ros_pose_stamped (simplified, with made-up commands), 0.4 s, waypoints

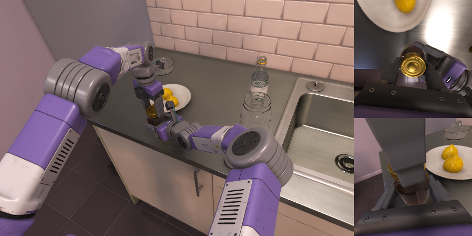R 609 181 953, 47 80 -37, 86 -50 0, 68. L 611 183 1017, 0 0 -100, -33 -94 0, 58. Camera 59 -196 1594, 64 34 -69, 36 -93 -12
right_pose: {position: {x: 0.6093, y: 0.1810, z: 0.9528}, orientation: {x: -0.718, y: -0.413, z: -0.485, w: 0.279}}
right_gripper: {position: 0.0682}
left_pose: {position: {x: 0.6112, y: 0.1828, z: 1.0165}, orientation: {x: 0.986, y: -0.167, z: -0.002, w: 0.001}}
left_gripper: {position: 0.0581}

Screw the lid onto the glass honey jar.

right_pose: {position: {x: 0.6095, y: 0.1808, z: 0.9520}, orientation: {x: -0.720, y: -0.415, z: -0.483, w: 0.278}}
right_gripper: {position: 0.0584}
left_pose: {position: {x: 0.6114, y: 0.1829, z: 1.0107}, orientation: {x: 0.986, y: -0.167, z: -0.001, w: 0.001}}
left_gripper: {position: 0.0484}
